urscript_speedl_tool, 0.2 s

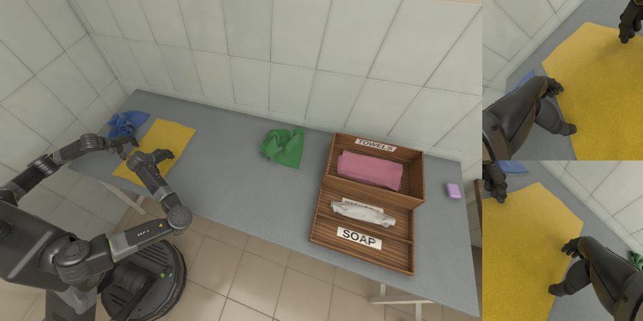R -476 972 617, -3 100 2, 32 -1 95, 80, tips 15 -1 124, 21 94 126, 4 94 125, -13 94 122, -28 96 107. L -667 971 701, 3 100 -2, -48 0 -88, 80, tips 15 1 124, 21 -94 125, 4 -94 125, -13 -95 122, -28 -96 107. Base. Camera 1010, -6 84 54, 100 7 0

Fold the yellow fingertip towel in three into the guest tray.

speedl(in_tool([-0.002, -0.001, 0.033, 0.00, 0.00, 0.00]), a=5) # right
rq_move(44) # right
set_thumb([0.000, 0.000, 0.000]) # right
set_index([0.000, 0.000, 0.000]) # right
set_middle([0.000, 0.000, 0.000]) # right
set_ring([0.000, 0.000, 0.000]) # right
set_little([0.000, 0.000, 0.000]) # right
speedl(in_tool([0.001, 0.002, 0.035, 0.00, 0.00, 0.00]), a=5) # left
rq_move(42) # left
set_thumb([0.000, 0.000, 0.000]) # left
set_index([0.000, 0.000, 0.000]) # left
set_middle([0.000, 0.000, 0.000]) # left
set_ring([0.000, 0.000, 0.000]) # left
set_little([0.000, 0.000, 0.000]) # left
set_base([0.000, 0.000, 0.00])
